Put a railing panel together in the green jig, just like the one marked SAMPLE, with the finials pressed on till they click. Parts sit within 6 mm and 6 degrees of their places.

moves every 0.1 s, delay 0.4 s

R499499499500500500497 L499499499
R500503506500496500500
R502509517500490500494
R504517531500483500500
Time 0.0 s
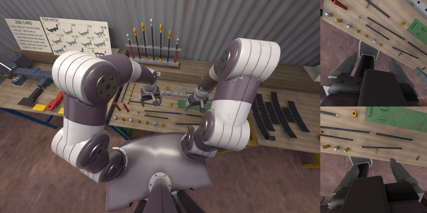C560 R559653334500600501598500519094e551536299 L491640334500600500598500520094e469536288

R505525544500477500493
R506529551500473500500
R507530554501471500494
R507530554501471500500
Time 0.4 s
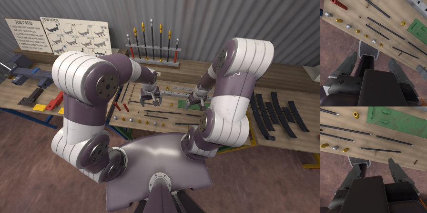C560 R559656339500600500596500529085e552538304 L491640334500600500598500520094e469536288

R506530554502471500493
R506530554502471500500
R506531556502471500494
R506530554502472500500
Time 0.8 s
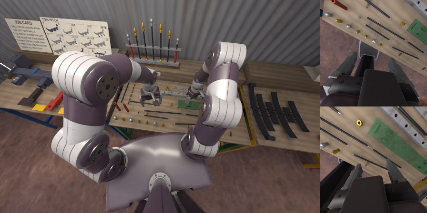C560 R562669361500600499577501564072e555551322 L491640334500600500598500520094e469536288

R506529553502473500497
R506524544502477500500
R504518533502483500500
R502510519502490499500
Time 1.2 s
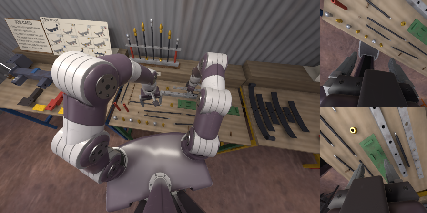C560 R565682384500600499544501590059e557570338 L491640334500600500598500520094e469536287

R501503508
hold
R500498500501500500500
hold
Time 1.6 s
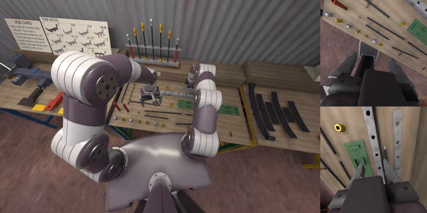C561 R567692401500600499516501599056e558591346 L491640334500600500598500520094e469536287

hold
R499505499
R499514500
R499527501
R499538501
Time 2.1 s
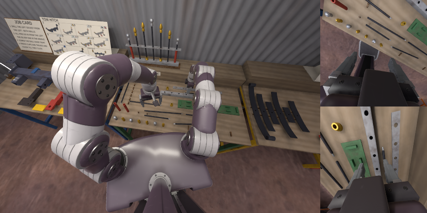C560 R567692402500600500514500599056e558593347 L491640334500600500598500520094e469536287

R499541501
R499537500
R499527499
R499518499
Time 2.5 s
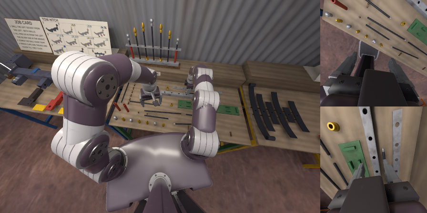C560 R567698403500600500514500599056e558600348 L491640334500600500598500520094e469536287

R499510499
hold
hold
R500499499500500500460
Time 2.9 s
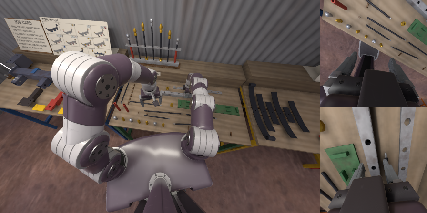C560 R567714403500600499514501599056e558616348 L491640334500600500598500520094e469536287

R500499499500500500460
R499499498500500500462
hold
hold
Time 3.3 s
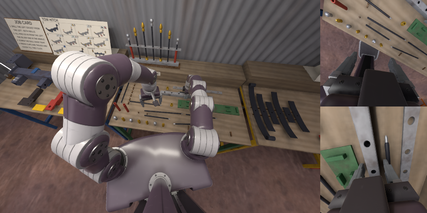C560 R567717403500600500514500599056e558619347 L491640334500600500598500520094e469536287

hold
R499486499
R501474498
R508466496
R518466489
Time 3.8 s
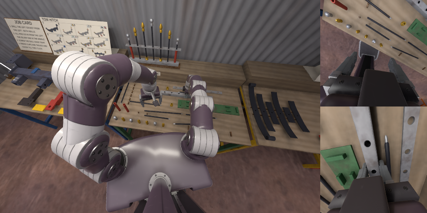C560 R567717403500600500514500599034e558619347 L491640334500600500598500520094e469536287

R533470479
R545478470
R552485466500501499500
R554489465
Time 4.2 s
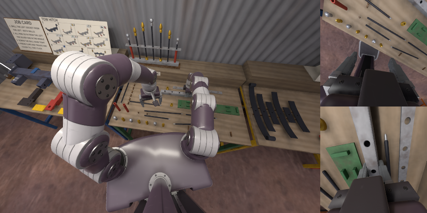C561 R568710401500600499514501599032e558610347 L491640333500600500598500520094e469536286

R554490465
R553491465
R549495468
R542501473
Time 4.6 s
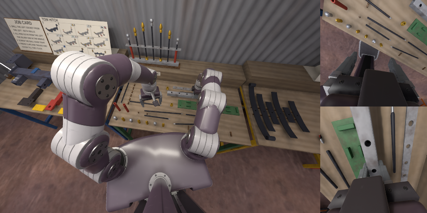C561 R585703390500600500514500599030e569597343 L491640334500600500598500520094e468536287

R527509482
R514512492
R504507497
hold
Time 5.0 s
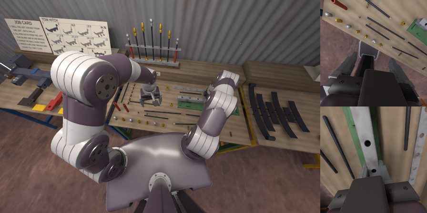C560 R607702376500600500514500599030e583593336 L491640334500600500598500520094e468536287

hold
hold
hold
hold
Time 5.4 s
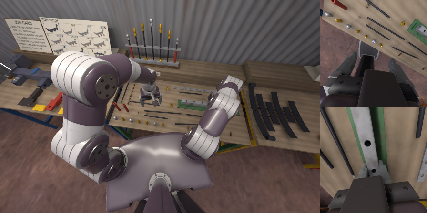C561 R615708371501600499514501599030e588599333 L491640334500600500598500520094e468536287

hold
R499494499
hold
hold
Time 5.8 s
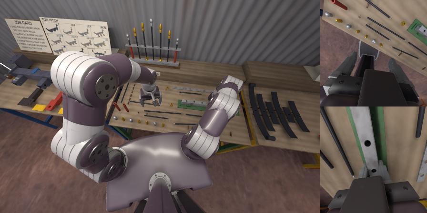C560 R615708372501600499514500599030e588598334 L491640334500600500598500520094e468536287

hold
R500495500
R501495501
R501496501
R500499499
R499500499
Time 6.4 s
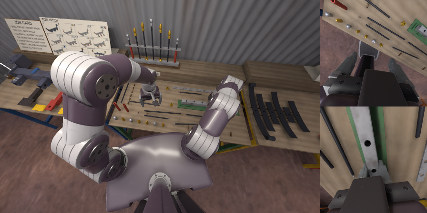C560 R615708371501600499514500599030e588598333 L491640334500600500598500520094e468536287

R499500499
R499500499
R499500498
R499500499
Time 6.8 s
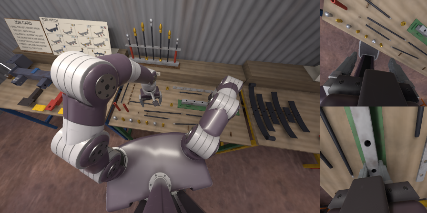C561 R616708372501600499514500599030e588599334 L491640334500600500598500520094e468536287

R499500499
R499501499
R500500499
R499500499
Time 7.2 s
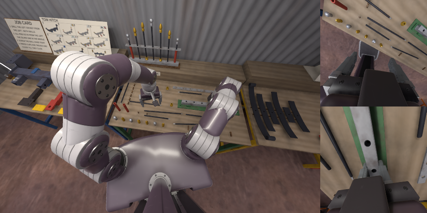C561 R616710372501600499514500599030e588601334 L491640334500600500598500520094e468536287

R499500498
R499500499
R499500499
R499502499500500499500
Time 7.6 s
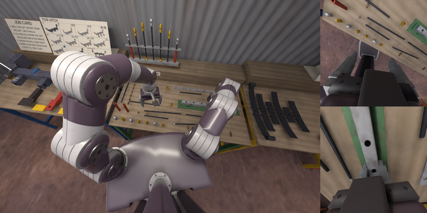C561 R616713372501600499514500599030e588604334 L491640334500600500598500520094e468536287

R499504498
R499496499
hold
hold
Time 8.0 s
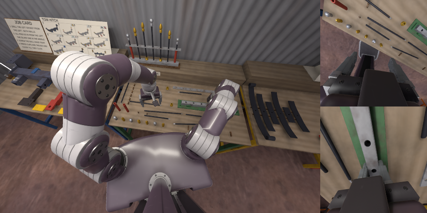C560 R616714372501600500514500599030e589605334 L491640334500600500598500520094e468536287

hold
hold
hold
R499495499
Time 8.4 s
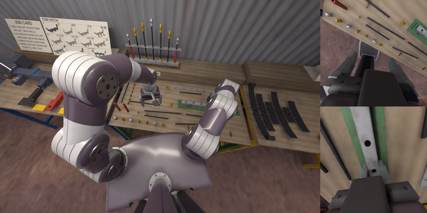C560 R616714372501600500515500599030e588605334 L491640334500600500598500520094e468536287

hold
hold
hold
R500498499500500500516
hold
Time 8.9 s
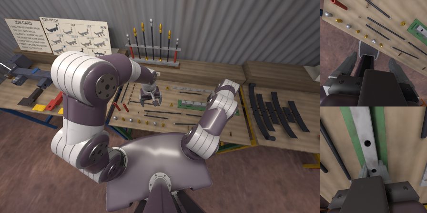C560 R615714372501600500515500599030e588605334 L491640334500600500598500520094e468536287

hold
hold
hold
hold
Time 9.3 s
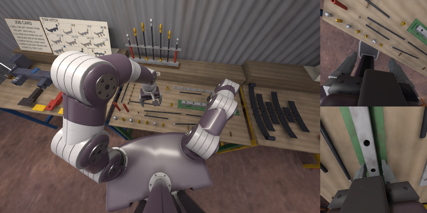C560 R616714373501600500515500599046e588605334 L491640334500600500598500520094e468536287

hold
hold
R499499499
hold
R498499498
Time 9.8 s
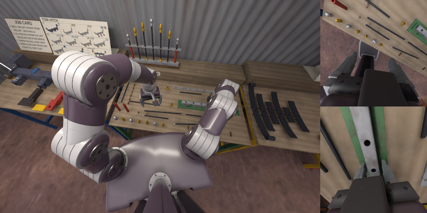C560 R616714373501600499515500599046e588605334 L491640334500600500598500520094e468536287

R499499498
R499499499
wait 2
R499487498
R497475496
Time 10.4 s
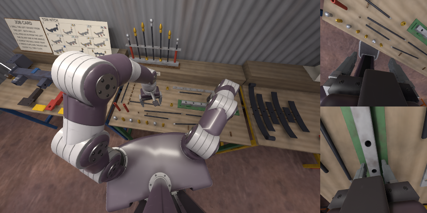C560 R616714372501600499515500599046e588605334 L491640334500600500598500520094e468536287

R492470491501499500500
R485473485500498500497
R476481475500498500500
R467489466499498500500
R460492460499497501500
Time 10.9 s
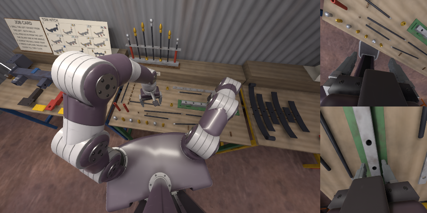C560 R615709372501600500515500599046e588600334 L491640334500600500598500520094e468536287

R457492457499496501496
R456493455500496501500
R456493454500496501500
R457493455499497501500
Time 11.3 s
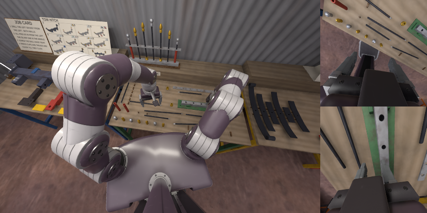C560 R606702362502600500512499599043e584586331 L491640334500600500598500520094e468536288

R460493459499497501497
R469495467499497501500e482492488 Le500499500
R478497477e485497486 Le501499500
R488498487
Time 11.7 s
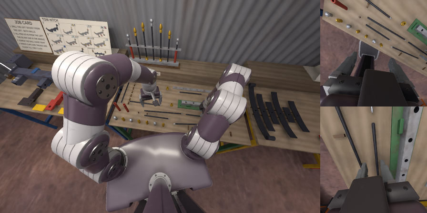C560 R588699345501600501506499600039e578575327 L491640334500600500598500520094e469536288

hold
hold
hold
R499515500e498516498 Le500499500
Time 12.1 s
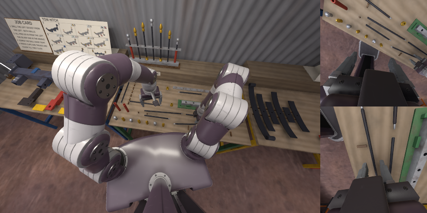C560 R575697331500600500503500600036e571571322 L491640334500600500598500520094e469536288

R498530500e503531507
R499534500e505533512 Le500499500
R500530500e505530510 Le500499501
R500525499
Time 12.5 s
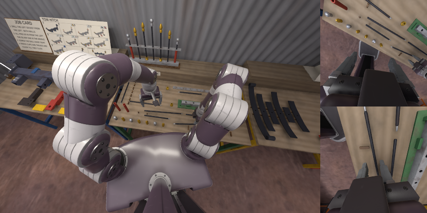C560 R574697330500600500503500600036e570571322 L491640334500600500598500520094e469536288

R499520499
R499513499
R499509499
R499506499
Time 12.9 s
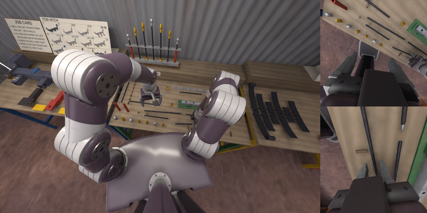C560 R574710331499600499503501600036e571584325 L491640334500600500598500520094e469536288

R500505499
R500504499
R499503499
hold
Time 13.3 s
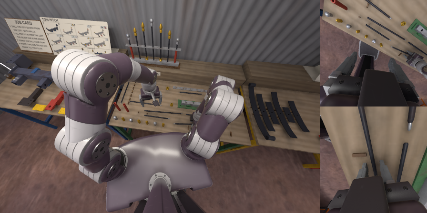C560 R574717331500600499503501600036e572591327 L491640334500600500598500520094e469536288

hold
hold
R500499499500500500464
hold
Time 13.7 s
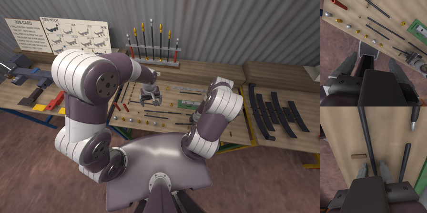C560 R574720330500600500503500600036e572593327 L491640334500600500598500520094e469536288

hold
hold
hold
hold
R499487500
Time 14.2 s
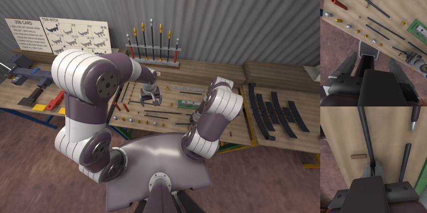C560 R574720330500600499503501600011e572593327 L491640334500600500598500520094e469536288

R501474501501502499500
R509465505505509497500
R519463511509517496500
R528465517513523495500
R534470521516528494500
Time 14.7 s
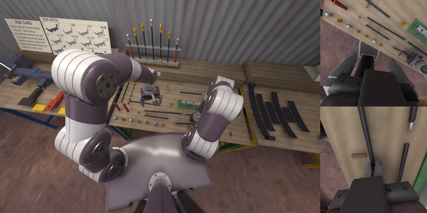C560 R574717331500600500503500600012e572591326 L491640334500600500598500520094e469536288

R536472522518529494500
R538471523520529494500
R538470523521529495500
R538471523522528497500
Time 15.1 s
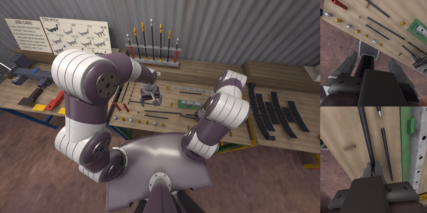C560 R583702337508599514529484594012e573578321 L491640334500600500598500520094e469536288

R534472522524524502500
R530474520526520507500
R526476519528517512500
R524478518529514514500
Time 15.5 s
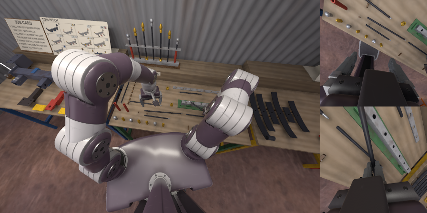C560 R599690346525590535563457564012e575571314 L491640334500600500598500520094e469536288

R523477517530511516500
R523476518531508516500
R523475518532506516500
R523474517533504516500
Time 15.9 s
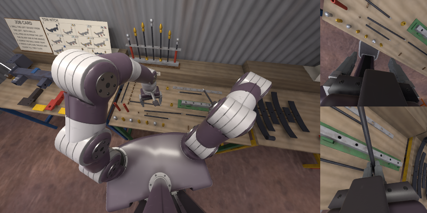C560 R612680355528575559583450524012e581570309 L491640334500600500598500520094e469536288

R523474517532500516500
R524476516532497515500
R522482514529495514500
R517489511524494512500
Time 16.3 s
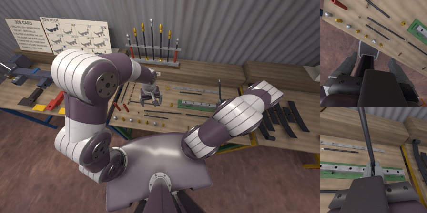C560 R622670363521548585595468495012e593575304 L491640334500600500598500520094e469536288

R510500506516495508500
R504509502508497504500
R500509500503499501500
hold
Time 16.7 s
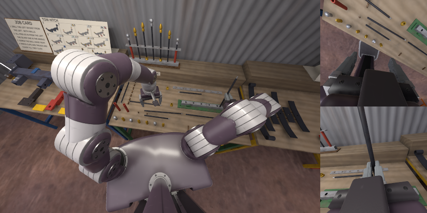C560 R632662370509511599599494491012e603590301 L491640334500600500598500520094e468536288

hold
R499498499
hold
hold
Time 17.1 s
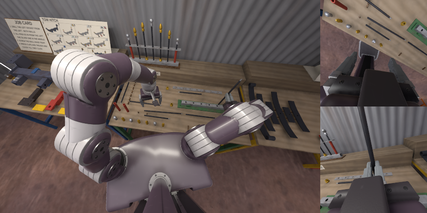C560 R634665372505500600600501495012e607601301 L491640334500600500598500520094e468536288

hold
R500498499
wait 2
R499498499501500500500
hold
